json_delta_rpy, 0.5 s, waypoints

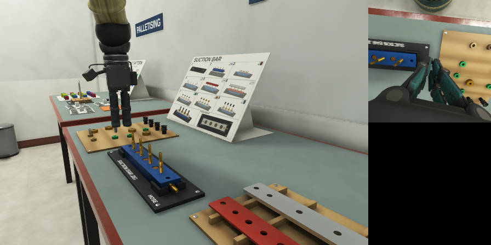R 663 -47 871, 0 1 -100, 29 96 1, 7. Camera 422 -679 1019, 57 79 -24, 81 -59 -2

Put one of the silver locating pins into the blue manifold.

{"arm": {"position": {"x": 14.5, "y": -51.6, "z": -10.6}, "rotation": {"roll": -0.2, "pitch": -0.2, "yaw": 11.3}, "grip": 0.00}}
